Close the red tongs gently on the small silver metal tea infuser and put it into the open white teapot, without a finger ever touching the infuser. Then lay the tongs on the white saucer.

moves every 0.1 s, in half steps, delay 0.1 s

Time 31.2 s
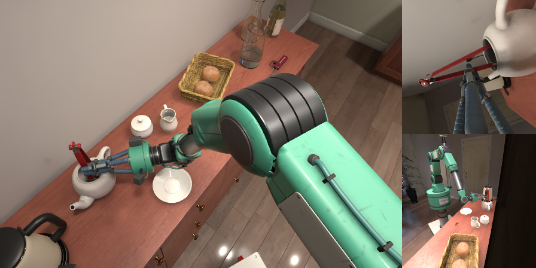C556 R422690340403507479498591541009e526573302

R498452501
R497444499
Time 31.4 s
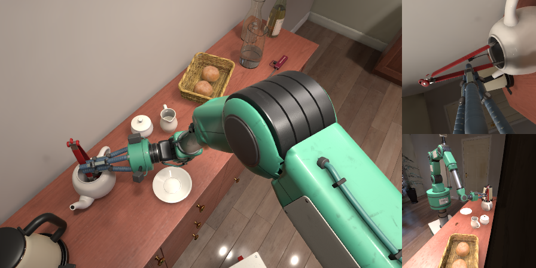C556 R422686340403507479498591541009e527571301

R500436500
R500434500501500502500
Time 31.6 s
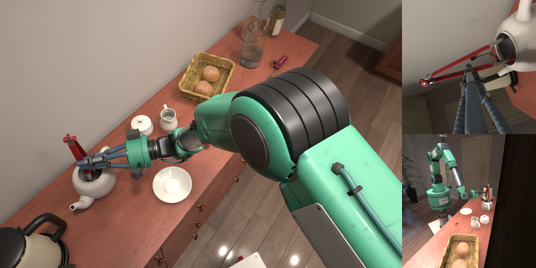C556 R422678340403507479498591541009e530565297

R500434500
R500432500
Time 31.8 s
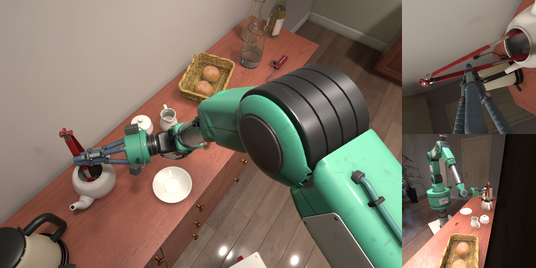C556 R422673340402507479498591541009e531563295

R500432500
R504436500501498497500
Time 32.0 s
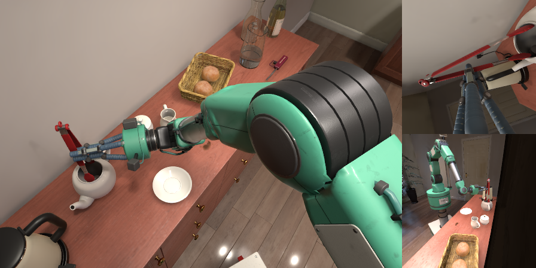C556 R422666341402507479498591541009e533558292

R512444500501496490500
R518454498504494483500
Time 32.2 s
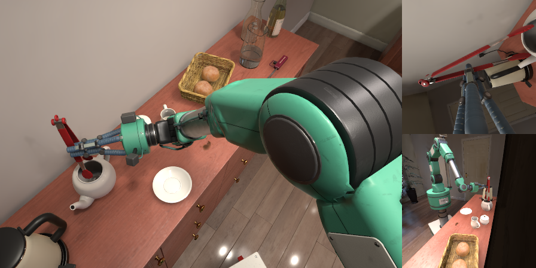C556 R422659340403509479499591541009e535554288

R525472494506494475500
R531484492507492470500
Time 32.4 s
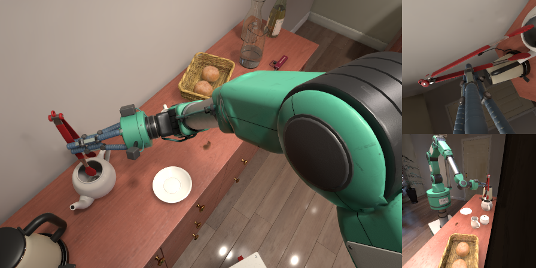C556 R425655340404516477505590543009e538549285

R538496493509494466500
R539506494510494463500
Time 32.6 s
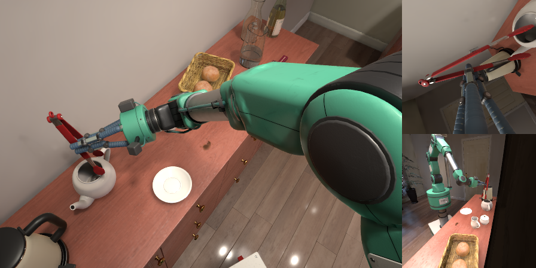C556 R428654339407527475514588545009e541544280

R540516491510496460500
R541522493511498462500
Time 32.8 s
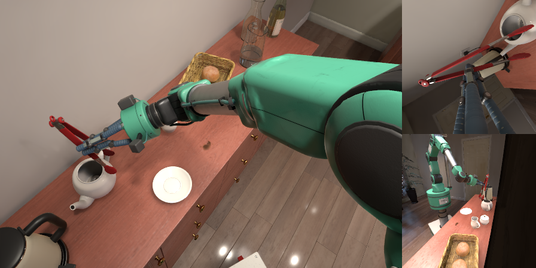C556 R432655339412541475525584548009e544540276

R542528492511498462500
R544532491511498462500
